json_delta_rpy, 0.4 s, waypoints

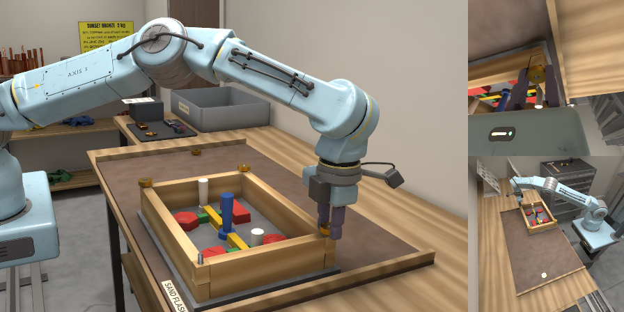R 585 -440 96, 1 0 -100, -6 -100 0, 27. Base. Camera 161 -979 445, 39 86 -32, 91 -41 1

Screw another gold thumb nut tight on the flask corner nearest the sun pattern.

{"arm": {"position": {"x": -4.0, "y": 0.4, "z": 2.0}, "rotation": {"roll": 0.1, "pitch": 0.2, "yaw": -14.0}, "grip": 0.00}, "base": {"forward": 0.0, "left": 0.1, "turn_left": 0.0}}
